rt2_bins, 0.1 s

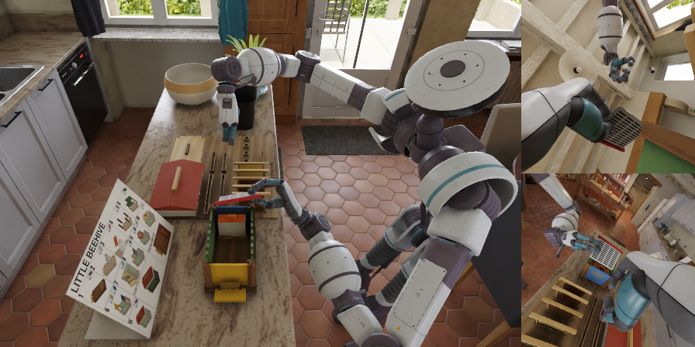R 664 -249 1256, 0 -1 -100, 17 99 -1, 9, tips 24 37 133, 26 79 135, 9 54 93. L 612 -29 1188, 98 5 17, 11 60 -79, 0, tips 22 -45 153, 30 -64 154, 6 -64 155. Base. Camera 712 767 1986, -12 -74 -66, -99 14 2

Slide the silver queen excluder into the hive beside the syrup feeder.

0 128 128 128 128 128 128 237 128 128 128 128 128 128 128 128 128 130 130 128 142 128 128 255 128 128 128 128 128 128 128 128 128 128 128 128
